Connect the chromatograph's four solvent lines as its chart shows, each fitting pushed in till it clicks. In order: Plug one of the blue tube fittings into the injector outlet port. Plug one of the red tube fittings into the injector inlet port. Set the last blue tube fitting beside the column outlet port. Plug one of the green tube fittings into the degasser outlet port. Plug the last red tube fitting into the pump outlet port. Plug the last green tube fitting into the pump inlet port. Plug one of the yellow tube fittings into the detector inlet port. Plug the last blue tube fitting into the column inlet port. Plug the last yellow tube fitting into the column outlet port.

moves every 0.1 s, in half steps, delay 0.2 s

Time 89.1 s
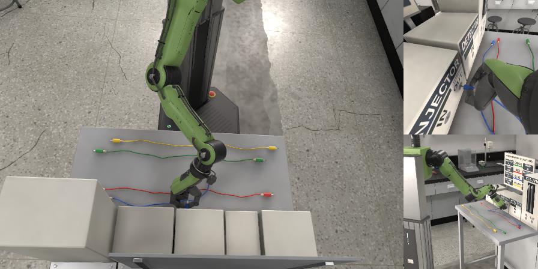C562 R512742313521582447403523497001t518534608i519556609m507545563r490543556e488689401

R498500494502506499500
R501498489504510499500
R502498485504510499500
R499500484501508498500
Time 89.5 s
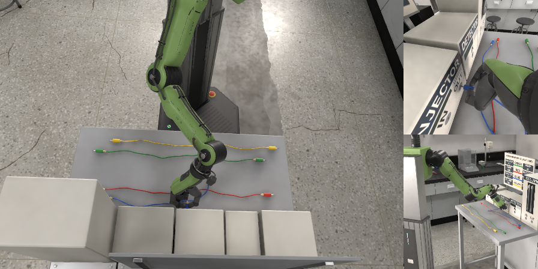C562 R512742313520583447403523500001t517534608i519556609m507545563r490543556e489689401

R498500488499506498500
hold
hold
hold
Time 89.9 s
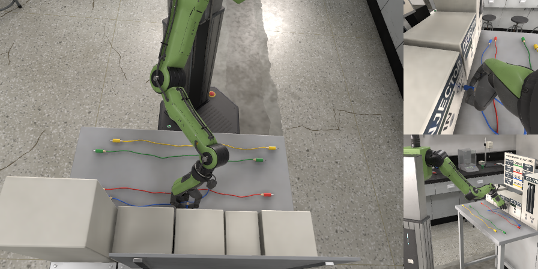C562 R512741312518583447403524505001t517534608i518556609m507545563r490543556e492689399

R501500496t504522485i505479485
R500500500t501508496i501492496
Rt500499500i500501500
Rt500498500i500502500
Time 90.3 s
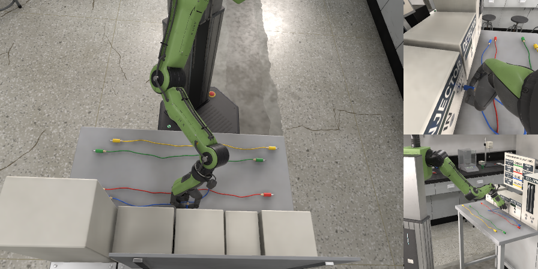C562 R512741312518583447403525505001t517534608i518556609m507545563r490543556e492689399

R501500502500498500500t500496500i500504500
R500502508t500495500i500505500
R500506515498494501500t500499499i499504499m500499504r500498504
R501508518498492501500m500499507r500499505
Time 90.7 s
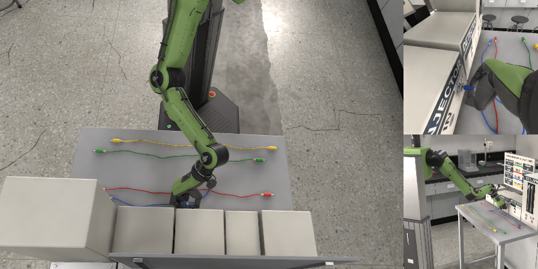C562 R512742312519583447403524504007t517530608i518560609m507545563r490543556e491689400

R501508518498494501500t501502499i500500499m500498507r500500506
R502504512500496500500t500502500m500500506r500499506
R500502506m499501504r500499505
R501500502500498500500t500501500
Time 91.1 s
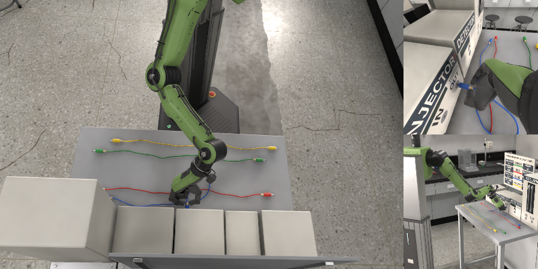C562 R512743315521582447403524500006t517531607i518562608m507543570r490542561e488690402

Rm500500502
hold
Rt500503500i500495500m500500501r500500501
Rt500504500
Rt500504500i500495500
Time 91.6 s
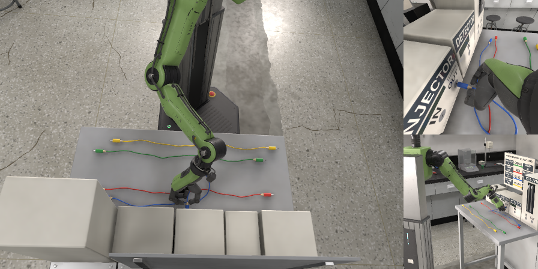C562 R512743316521582447403524499005t517533607i518562608m506543574r490541565e487690403

Ri501494500
Rt500502500
Ri501495499
Rt500500498i500497498
